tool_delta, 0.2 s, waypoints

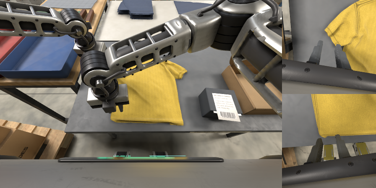R -95 381 171, -1 100 2, 99 1 14, 31. L -192 373 404, 4 97 25, 99 0 -14, 31. Base. Head 0 58. Camera 468, 0 85 53, 100 0 0

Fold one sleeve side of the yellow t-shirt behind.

R500472505499498515500 L520497508504501486500 B500500500 E500499
